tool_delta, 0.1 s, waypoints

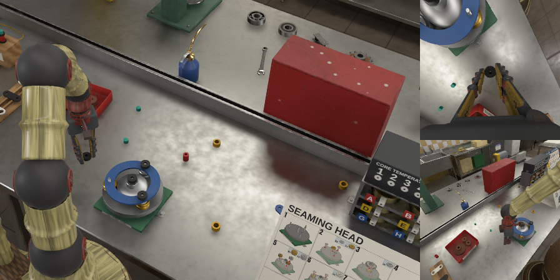R -316 1362 1187, 0 100 0, -90 0 -43, 27. Base. Camera 1467, 4 73 68, 100 -5 0

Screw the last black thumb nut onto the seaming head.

R508499454500500427492 B501500500
